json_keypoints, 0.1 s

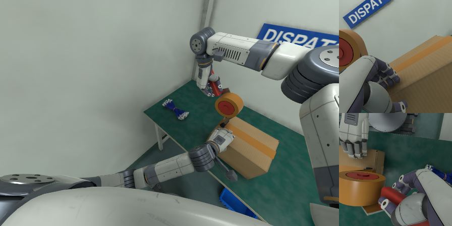R 592 -125 324, 23 -78 -59, -40 47 -78, 6, tips 39 40 118, 24 69 125, 7 52 116, -14 26 89, -17 23 77. L 410 -208 156, 35 -40 -84, -71 48 -52, 37, tips 15 -21 125, 21 -72 125, 4 -73 125, -13 -74 121, -27 -75 109. Base. Camera 125 15 664, 63 12 -77, 19 -98 0
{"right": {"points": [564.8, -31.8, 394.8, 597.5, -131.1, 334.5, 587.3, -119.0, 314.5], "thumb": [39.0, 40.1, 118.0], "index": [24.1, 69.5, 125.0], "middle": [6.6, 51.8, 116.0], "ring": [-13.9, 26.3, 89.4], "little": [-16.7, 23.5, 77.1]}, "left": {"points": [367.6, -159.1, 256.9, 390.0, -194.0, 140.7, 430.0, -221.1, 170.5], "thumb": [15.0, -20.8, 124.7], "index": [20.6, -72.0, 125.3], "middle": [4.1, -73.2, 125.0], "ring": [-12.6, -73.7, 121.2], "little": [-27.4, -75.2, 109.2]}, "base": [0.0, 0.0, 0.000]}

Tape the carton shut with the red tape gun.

{"right": {"points": [583.3, -4.4, 387.7, 615.0, -103.9, 327.7, 606.7, -94.9, 311.9], "thumb": [24.9, 67.4, 104.0], "index": [22.8, 54.5, 120.3], "middle": [5.2, 45.1, 111.4], "ring": [-14.1, 25.6, 86.6], "little": [-14.2, 23.5, 75.1]}, "left": {"points": [368.8, -159.7, 253.8, 390.3, -194.3, 137.5, 430.3, -221.3, 166.6], "index": [20.6, -71.2, 125.3], "middle": [3.6, -71.6, 125.4], "ring": [-12.6, -73.5, 121.1], "little": [-27.9, -75.4, 109.4]}, "base": [-0.1, 0.2, 0.000]}
